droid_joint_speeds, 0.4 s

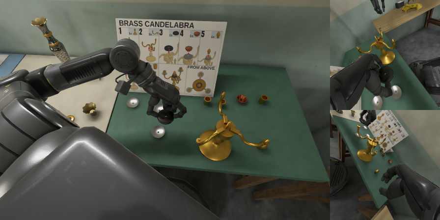R joints 33 74 -22 125 97 -70 -21, 354 -258 221, 0 1 -100, 47 88 0, 19, tips 15 30 124, 23 64 125, 6 65 125, -10 41 66, -21 39 59. L joints 9 65 -13 134 91 -70 -11, 268 193 151, -23 -13 -96, -48 88 -1, 31, tips 16 -15 109, 16 -77 109, 6 -45 62, -10 -43 56, -22 -41 51. Torso joints 293. Base. Head 35 57. Camera 66 41 609, 42 32 -85, 58 -82 -2

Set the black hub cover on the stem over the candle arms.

[0.00, 0.00, 0.00, 0.00, 0.00, 0.00, 0.00, 0.80, 0.000, 0.000, 0.000, 0.000, 0.000, 0.000, 0.000, 0.000, 0.000, 0.000, 0.000, 0.000, 0.000, 0.000, 0.000, 1.06, -0.75, -0.63, -0.10, -0.31, -0.53, 0.74, 0.83, 0.000, 0.000, 0.000, 0.000, 0.000, 0.000, 0.000, 0.000, 0.000, 0.000, 0.000, 0.000, 0.000, 0.000, 0.000, 0.001, 0.000, 0.000, 0.000, 0.00, 0.00]
